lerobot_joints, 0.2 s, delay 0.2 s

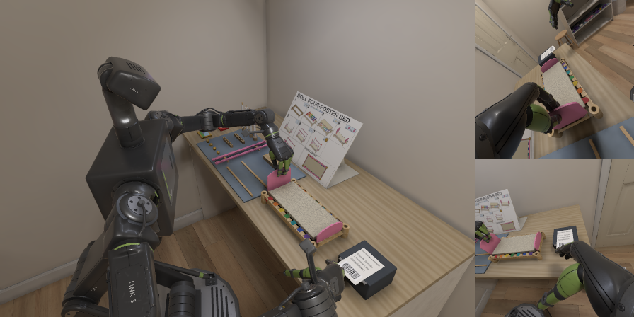R joints 54 78 -55 99 -57 55 -165, 448 -287 180, -25 71 -66, 97 18 -18, 96, tips 15 -12 123, 21 106 124, 4 106 125, -13 107 122, -28 104 102. L joints 51 52 -45 104 88 -69 -26, 474 181 125, 2 -7 -100, -42 90 -7, 0, tips 14 -38 124, 23 -51 125, 6 -53 125, -10 -43 56, -22 -41 51. Torso joints 350. Base. Camera 271 -718 839, 4 82 -57, 99 -10 -7
{"right_j1.pos": 53.6, "right_j2.pos": 78.4, "right_j3.pos": -55.3, "right_j4.pos": 98.8, "right_j5.pos": -57.3, "right_j6.pos": 55.1, "right_j7.pos": -164.7, "right_grip.pos": 100, "right_thumb_x.pos": 15.0, "right_thumb_y.pos": -12.0, "right_thumb_z.pos": 123.1, "right_index_x.pos": 21.1, "right_index_y.pos": 105.6, "right_index_z.pos": 124.2, "right_middle_x.pos": 4.0, "right_middle_y.pos": 106.3, "right_middle_z.pos": 125.3, "right_ring_x.pos": -12.5, "right_ring_y.pos": 106.7, "right_ring_z.pos": 121.6, "right_little_x.pos": -28.1, "right_little_y.pos": 104.4, "right_little_z.pos": 102.2, "left_j1.pos": 50.6, "left_j2.pos": 52.4, "left_j3.pos": -45.1, "left_j4.pos": 104.1, "left_j5.pos": 88.0, "left_j6.pos": -68.8, "left_j7.pos": -26.2, "left_grip.pos": 0, "left_thumb_x.pos": 14.3, "left_thumb_y.pos": -38.1, "left_thumb_z.pos": 123.7, "left_index_x.pos": 22.9, "left_index_y.pos": -51.5, "left_index_z.pos": 125.5, "left_middle_x.pos": 5.9, "left_middle_y.pos": -52.6, "left_middle_z.pos": 124.8, "left_ring_x.pos": -10.3, "left_ring_y.pos": -42.6, "left_ring_z.pos": 56.2, "left_little_x.pos": -21.9, "left_little_y.pos": -41.4, "left_little_z.pos": 51.0, "t1.pos": 349.7, "forward.pos": 0.0, "left.pos": 0.0, "turn_left.pos": 0.0}

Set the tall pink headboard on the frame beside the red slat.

{"right_j1.pos": 53.6, "right_j2.pos": 78.4, "right_j3.pos": -55.3, "right_j4.pos": 98.8, "right_j5.pos": -57.3, "right_j6.pos": 55.1, "right_j7.pos": -164.7, "right_grip.pos": 100, "right_thumb_x.pos": 14.9, "right_thumb_y.pos": -12.0, "right_thumb_z.pos": 123.1, "right_index_x.pos": 21.1, "right_index_y.pos": 105.6, "right_index_z.pos": 124.3, "right_middle_x.pos": 3.9, "right_middle_y.pos": 106.3, "right_middle_z.pos": 125.3, "right_ring_x.pos": -12.6, "right_ring_y.pos": 106.7, "right_ring_z.pos": 121.6, "right_little_x.pos": -28.2, "right_little_y.pos": 104.3, "right_little_z.pos": 102.2, "left_j1.pos": 49.9, "left_j2.pos": 52.1, "left_j3.pos": -45.3, "left_j4.pos": 103.2, "left_j5.pos": 88.0, "left_j6.pos": -68.4, "left_j7.pos": -27.0, "left_grip.pos": 0, "left_thumb_x.pos": 15.8, "left_thumb_y.pos": -54.0, "left_thumb_z.pos": 117.7, "left_index_x.pos": 20.9, "left_index_y.pos": -42.1, "left_index_z.pos": 121.6, "left_middle_x.pos": 5.5, "left_middle_y.pos": -46.4, "left_middle_z.pos": 121.7, "left_ring_x.pos": -10.6, "left_ring_y.pos": -42.1, "left_ring_z.pos": 55.8, "left_little_x.pos": -21.5, "left_little_y.pos": -41.4, "left_little_z.pos": 50.9, "t1.pos": 349.7, "forward.pos": 0.0, "left.pos": -0.1, "turn_left.pos": 0.0}
